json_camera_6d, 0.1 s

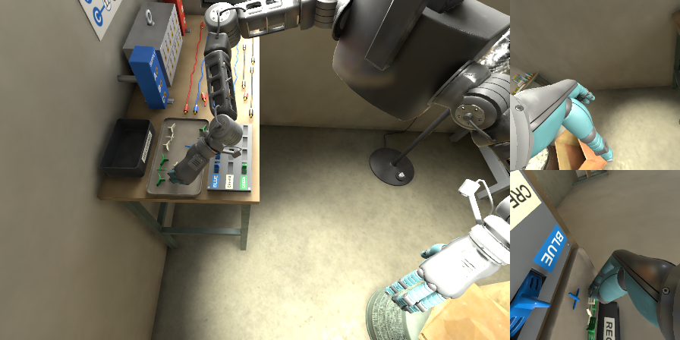R -242 20 753, -72 19 67, -31 77 -56, 0, tips 15 39 124, 17 52 126, 7 44 67, -10 40 59. L 312 207 493, -5 50 87, 78 -52 35, 96, tips 15 12 123, 21 -106 124, 4 -106 125, -13 -107 122. Camera 700, 5 -50 -87
{"right": {"position": [-0.242, 0.020, 0.753], "rotation": [0.623, 0.608, 0.492, -0.311, 0.770, -0.557], "gripper": 0.000, "thumb": [0.015, 0.039, 0.124], "index": [0.017, 0.052, 0.126], "middle": [0.007, 0.044, 0.067], "ring": [-0.010, 0.040, 0.059]}, "left": {"position": [0.312, 0.207, 0.493], "rotation": [-0.618, -0.698, 0.361, 0.784, -0.516, 0.345], "gripper": 0.096, "thumb": [0.015, 0.012, 0.123], "index": [0.021, -0.106, 0.124], "middle": [0.004, -0.106, 0.125], "ring": [-0.013, -0.107, 0.122]}}

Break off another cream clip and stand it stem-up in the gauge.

{"right": {"position": [-0.243, 0.017, 0.750], "rotation": [0.719, 0.575, 0.391, -0.323, 0.774, -0.545], "gripper": 0.000, "thumb": [0.016, 0.048, 0.121], "index": [0.019, 0.041, 0.122], "middle": [0.007, 0.044, 0.064], "ring": [-0.010, 0.041, 0.057]}, "left": {"position": [0.312, 0.207, 0.493], "rotation": [-0.618, -0.699, 0.361, 0.784, -0.516, 0.345], "gripper": 0.096, "thumb": [0.015, 0.012, 0.123], "index": [0.021, -0.106, 0.124], "middle": [0.004, -0.106, 0.125], "ring": [-0.013, -0.107, 0.122]}}
